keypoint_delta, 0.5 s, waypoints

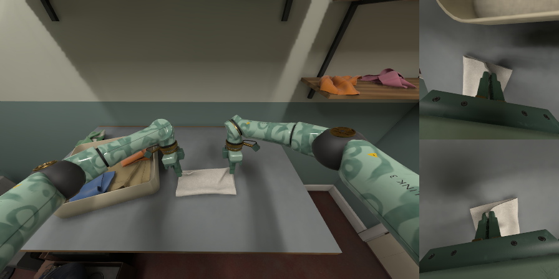R 98 504 387, 0 98 -19, 3 -19 -98, 3. L -132 505 373, 19 96 -19, -3 20 98, 5. Base. Head 0 40. Camera 557, 0 64 77, 100 0 0

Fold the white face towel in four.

R500521517501498486501498495 L500522517499500494499495486 B500500500
